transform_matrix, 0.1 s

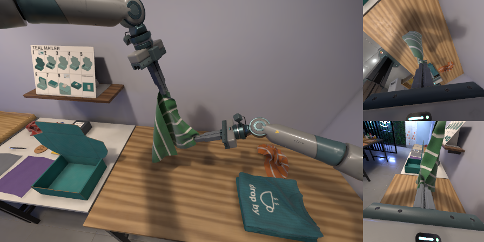R 603 -1 1173, 6 90 -44, 100 -6 1, 2. L 637 153 1393, 4 -29 -95, 90 -40 17, 2. Base. Head 8 40. Camera 142 12 1666, 76 11 -65, 14 -99 0
right matrix: 0.020 0.998 0.060 0.603 0.438 -0.063 0.897 -0.001 0.899 0.008 -0.438 1.173; gripper: 0.002
left matrix: 0.430 0.902 0.044 0.637 0.868 -0.400 -0.294 0.153 -0.247 0.165 -0.955 1.393; gripper: 0.002
base: 0.000 0.000 0.000
head: 0.141 0.697

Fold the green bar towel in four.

right matrix: 0.038 0.998 0.059 0.598 0.561 -0.070 0.825 -0.027 0.827 0.002 -0.562 1.196; gripper: 0.001
left matrix: 0.339 0.941 0.002 0.629 0.865 -0.311 -0.393 0.173 -0.369 0.135 -0.920 1.377
base: 0.000 0.000 0.001
head: 0.138 0.699
